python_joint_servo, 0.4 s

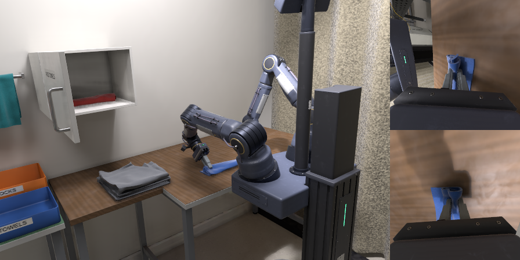R joints -15 50 -7 117 -73 17 -10, 430 -120 24, 19 1 -98, -98 0 -19, 16. L joints 2 84 17 47 -24 104 -66, 463 102 28, -77 -1 -64, 64 1 -77, 10. Torso joints 538. Base. Camera -726 942 665, 81 -52 -28, -55 -83 -6
right.servo_j([-0.254, 0.881, -0.114, 2.041, -1.274, 0.290, -0.179])
right.gripper.move(0.016)
left.servo_j([0.041, 1.468, 0.304, 0.824, -0.415, 1.808, -1.144])
left.gripper.move(0.010)
torso.move(0.538)
base.move(0.000, 0.000, 0.000)

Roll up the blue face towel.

right.servo_j([-0.262, 0.890, -0.123, 2.041, -1.283, 0.287, -0.171])
right.gripper.move(0.013)
left.gripper.move(0.029)
